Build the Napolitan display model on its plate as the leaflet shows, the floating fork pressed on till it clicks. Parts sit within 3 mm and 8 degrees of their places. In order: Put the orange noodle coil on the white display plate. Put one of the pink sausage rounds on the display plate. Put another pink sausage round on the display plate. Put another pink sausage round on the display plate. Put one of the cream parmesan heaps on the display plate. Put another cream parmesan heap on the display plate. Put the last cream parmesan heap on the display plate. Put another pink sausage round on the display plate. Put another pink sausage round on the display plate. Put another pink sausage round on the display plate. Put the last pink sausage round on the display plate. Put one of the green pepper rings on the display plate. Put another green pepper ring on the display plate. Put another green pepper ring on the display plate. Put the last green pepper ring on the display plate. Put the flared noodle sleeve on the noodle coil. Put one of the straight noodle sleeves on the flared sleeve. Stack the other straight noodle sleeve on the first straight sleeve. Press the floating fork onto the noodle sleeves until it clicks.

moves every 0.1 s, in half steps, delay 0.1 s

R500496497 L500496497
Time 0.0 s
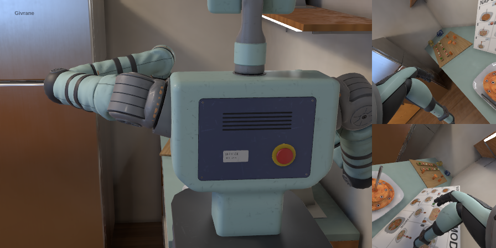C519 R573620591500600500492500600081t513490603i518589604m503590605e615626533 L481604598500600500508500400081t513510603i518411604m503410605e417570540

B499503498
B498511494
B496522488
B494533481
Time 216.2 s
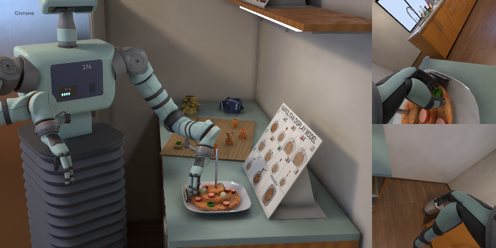C519 R413632539500600500559500419081t513490603i518589604m503590605e326595540 L506677604500600499531501595027t512481605i518441606m503440605e486643691

hold
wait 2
L500494503
L499482504
L500468511
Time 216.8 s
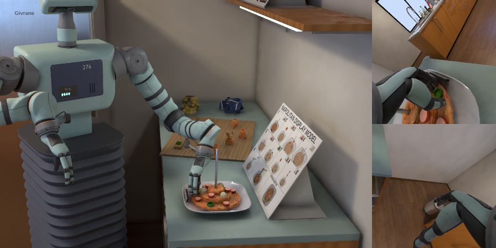C519 R413632539500600500559500419081t513490603i518589604m503590605e326595540 L506676604500600499531501595030t512482605i518439606m503439605e486643691

L502462540500502500500
L503462571500504500500e502484559
L507472593500504500500e493482575
L507484604501504501500t500501499m500499500e487478585
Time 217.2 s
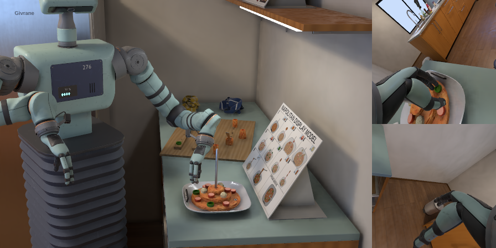C519 R413632539500600500559500419081t513490603i518589604m503590605e326595540 L507668615501600499532501595030t512482605i518439606m503439605e488640699

L505492607501504501500e478476586
L505496607501506501500t500501500i500499499e472474583
L502498608e467472581
L499498608501504501500m500499500e459472577
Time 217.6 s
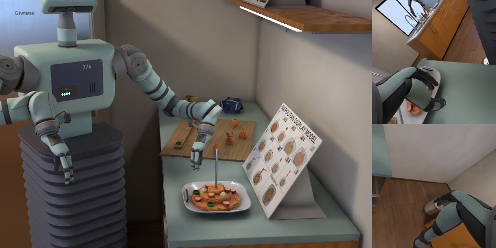C519 R413632539500600500559500419081t513490603i518589604m503590605e326595540 L508667639500600499536501593032t512483604i518439605m503438605e483635719

L496498608501504501500i500499500e453470571
L492498607500504500500e449468567
L488498608501504499500e443468562
L485498608t500501500e440468556
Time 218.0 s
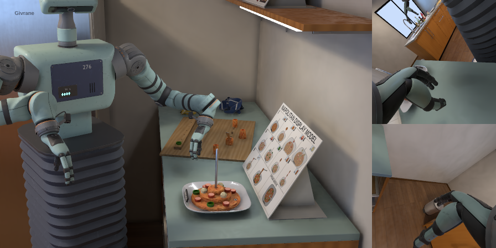C519 R413632539500600500559500419081t513490603i518589604m503590605e326595540 L507667665501600499538501592033t512483605i518438605m503437605e469627738

L480498607501502501500e437466551
L476498606501502501500e437466545
L473498606e434466540
L470498603501502501500e433466534
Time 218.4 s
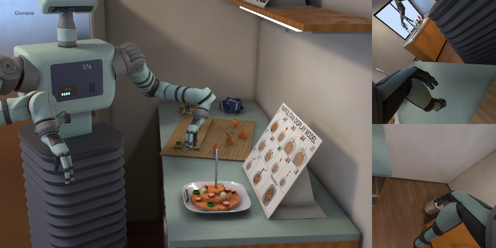C519 R413632539500600500559500419081t513490603i518589604m503590605e327595540 L503667686500600499539501592034t512484605i518438605m503437605e458622747

L466498605e435466527
L465500603
L466502599
L467504592503502500500
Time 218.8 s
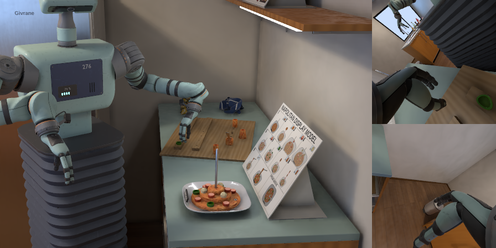C519 R413632539500600500559500419081t513490603i518589604m503590605e327595540 L496667708500600499540501592034t512484605i518438605m503437605e443615753

L472508578
L479512562
L486512539
L491512522
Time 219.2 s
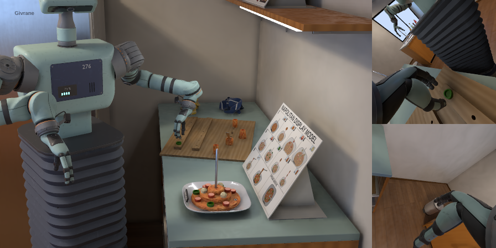C519 R413632539500600500559500419081t513490603i518589604m503590605e327595540 L491669724500600500541500591034t512484605i518438605m503437605e435610755

hold
L499500501500500500500
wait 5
L501498499
hold
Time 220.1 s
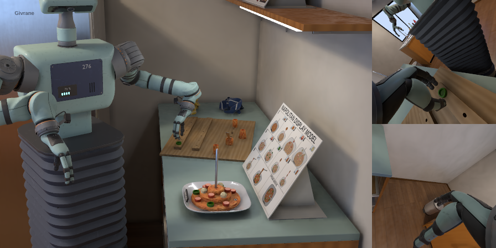C519 R413632539500600500559500419081t513490603i518589604m503590605e327595540 L490671725500600500541500591034t512484605i518438605m503437605e434610755

hold
hold
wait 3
L495512493e495520490
L492528485t501498500i500502500m500502500
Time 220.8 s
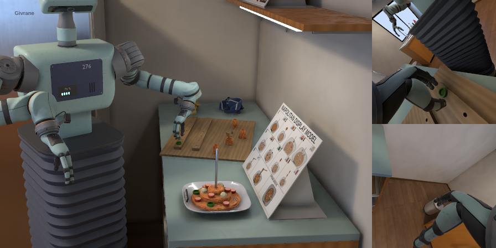C519 R413632539500600500559500419081t513490603i518589604m503590605e327595540 L490672725500600500541500591034t512484605i518438605m503437605e433612754

L494528489t501495499m500501500
L497520494t500498500m500502500
L499512499
hold
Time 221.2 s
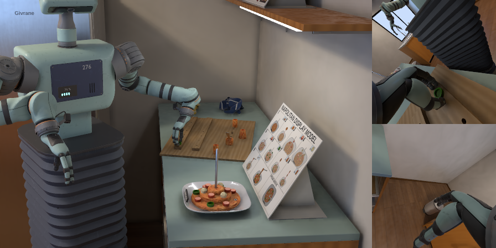C519 R413632539500600500559500419081t513490603i518589604m503590605e327595540 L489677723500600500541500591029t513481604i518440605m503439605e433616752

Lt500501500
Lt500496500i500504500m500505500
hold
Li500504500m500505500
Lt500495500i500504500m500505500
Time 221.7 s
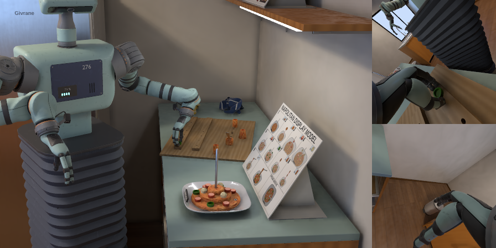C519 R413632539500600500559500419081t513490603i518589604m503590605e327595540 L489678723500600500541500591025t513480605i518442605m503443605e433616752

Lt500495500i500504500m500505500
Lt500495500i500504500m500505500
Lt500498500i499500500m500501500
Lt500494498i500502499m500501499
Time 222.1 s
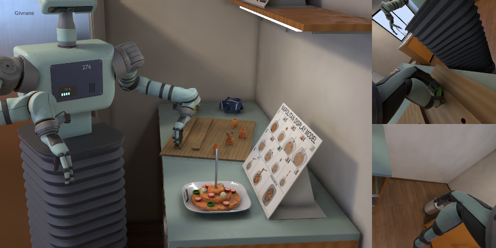C519 R413632539500600500559500419081t513490603i518589604m503590605e327595540 L489677723500600500541500591019t513479605i518446605m503447606e433616752

L500494500
L500484500t501492498i500504499m500503499
L504468493t500494499
L508456480
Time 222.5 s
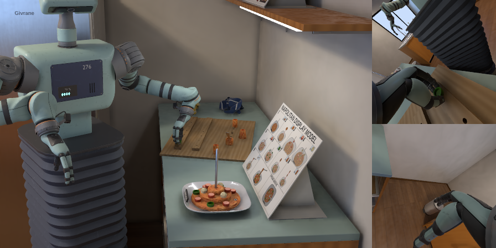C519 R413632539500600500559500419081t513490603i518589604m503590605e327595540 L490674722500600500541500591018t513477604i518445605m503447605e433614753

L518456457500496500500
L534462428500494500500
L544470410500494500500e556516495
L547478405497494500500e565526486
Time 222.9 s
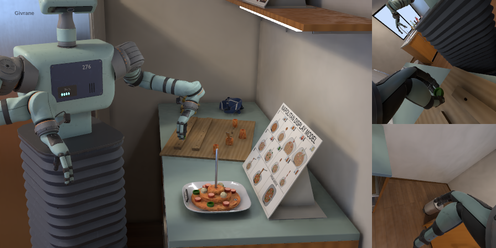C519 R413632539500600500559500419081t513490603i518589604m503590605e327595540 L496666708500600501538499593018t512477605i518446605m503447605e442613754

L547482402497492500500e569528482
L545486403499492499500e574528476
L544488402499494499500e577528470
L544488402499494499500e579526461
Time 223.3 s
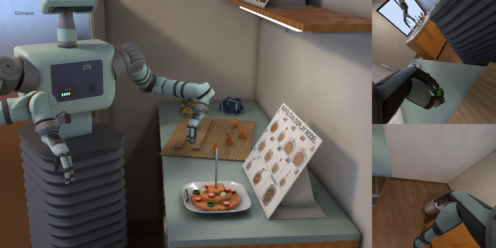C519 R413632539500600500559500419081t513490603i518589604m503590605e327595540 L505664689500600500533500594018t512477605i518446605m503447605e454617750

L547488402499492499500e579524456
L545488403499492499500e579522450
L545490403499492499500e578520444
L547488402499492499500e577518437
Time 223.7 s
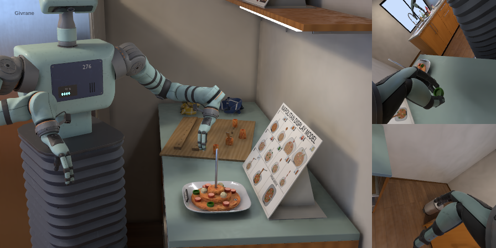C519 R413632539500600500559500419081t513490603i518589604m503590605e327595540 L517662664499600501528500596018t512477605i518446605m503447605e476623738

L545488403499494499500e574514432
L545488403499494499500e568512426
L545486403499492499500e562512421
L544486402499492499500e556510416
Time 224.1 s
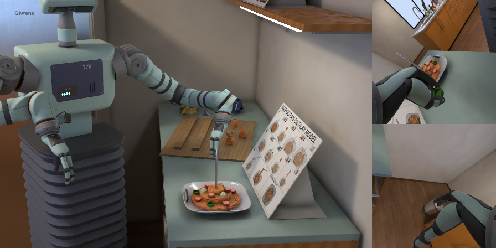C519 R413632539500600500559500419081t513490603i518589604m503590605e327595540 L526660645499600501524500597018t512477605i518446605m503447605e489625726

L544490402499494499500e550508410
L543492401500494497500e544506405
L538496399500492497500e536506402
L532500397e527506400
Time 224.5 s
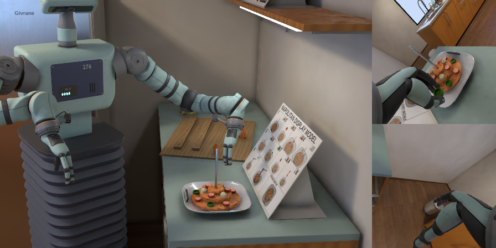C519 R413632539500600500559500419081t513490603i518589604m503590605e327595540 L537659620499600501518499598018t512477605i518446605m503447605e502626700

L521508400497496497500
L507520403
L498530417500498497500
L493536437
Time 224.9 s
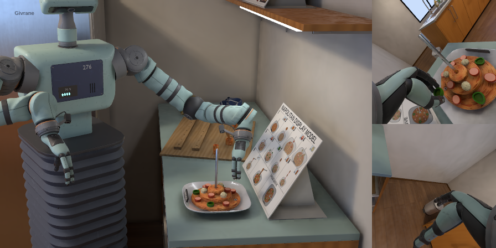C519 R413632539500600500559500419081t513490603i518589604m503590605e326595540 L540662601499600500516500599018t512477605i518446605m503447605e505627684

L491534459
L494528480
L495518493
hold
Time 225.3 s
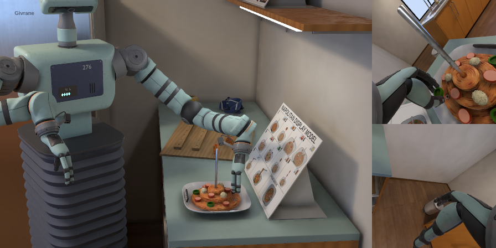C519 R413632539500600500559500419081t513490603i518589604m503590605e326595540 L539669593500600501516499599018t512477605i518446605m503447605e503629675

hold
L499498501
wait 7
L497496503
hold
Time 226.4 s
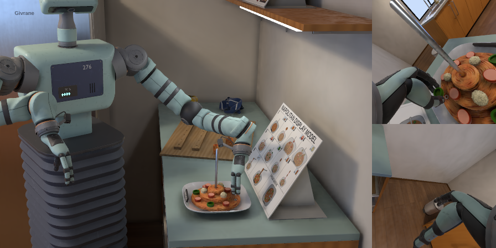C519 R413632539500600500559500419081t513490603i518589604m503590605e326595540 L539670593500600500516500599018t512477605i518446605m503447605e502629674

hold
hold
L499506501
L499514504
L499514504
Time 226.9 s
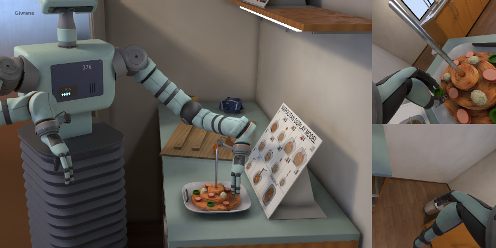C519 R413632539500600500559500419081t513490603i518589604m503590605e326595540 L538671593500600500516500599018t512477605i518446605m503447605e502630675

L500510503
L499510501
L499508501
hold
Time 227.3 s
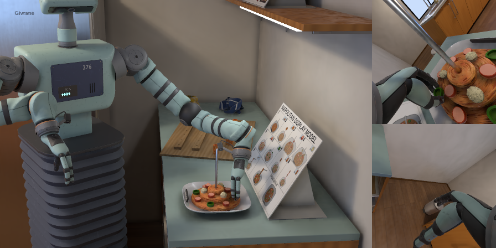C519 R413632539500600500559500419081t513490603i518589604m503590605e326595540 L539674594500600500516500599018t512477605i518446605m503447605e501631674

hold
hold
L499502501
L499508501t500496499i500503499
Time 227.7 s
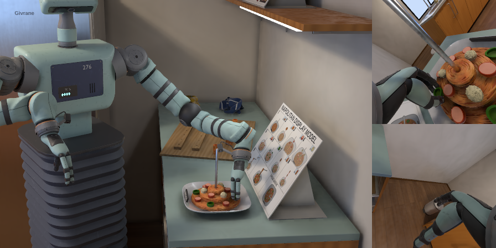C519 R413632539500600500559500419081t513490603i518589604m503590605e326595540 L539675594500600500516500599018t512477605i518446605m503447605e501631674

Lt500499500i500501500m500501500
Lt500501500i500499500m500499500
Lt500501500i500498500m500498500
Lt500502500i500498500m500498500
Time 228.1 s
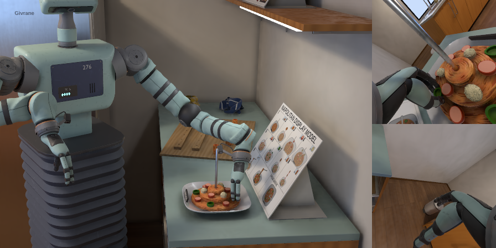C519 R413632539500600500559500419081t513490603i518589604m503590605e326595540 L539677594500600500516500599021t512479605i518445605m503446606e501631674

Lt500502500i500497500m500497500
Lt500504500i500495500m500494500
Lt500503500i500496500m500494500
hold
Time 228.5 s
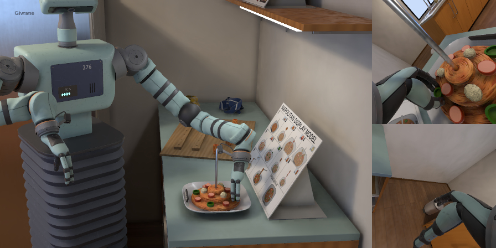C519 R413632539500600500559500419081t513490603i518589604m503590605e326595540 L539676594500600500516500599027t512481605i518441605m503442606e501631674

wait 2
Lt501500500
L499494501
L497480503
L500464508
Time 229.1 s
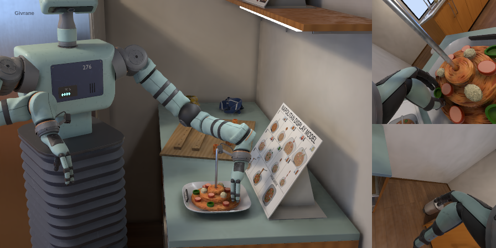C519 R413632539500600500559500419081t513490603i518589604m503590605e326595540 L539676594500600500516500599030t513482605i518440605m503439606e501631674

L504448531
L507438555
L509440576499496499500
L511448592500492497500i500499500e502490581
